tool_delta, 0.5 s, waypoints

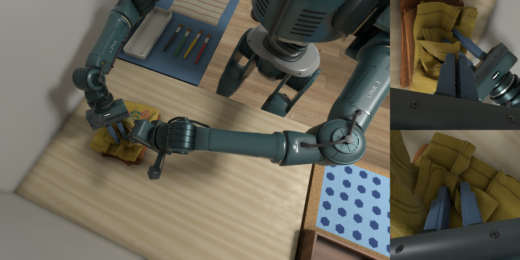R -237 613 222, 17 87 -47, -89 -7 -45, 16. L -165 535 191, -69 69 23, -65 -73 21, 3. Base. Camera 684, 1 93 38, 100 -1 0

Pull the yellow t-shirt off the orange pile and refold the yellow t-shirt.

R494501496506505504495 L500500500500500500497 B500500500
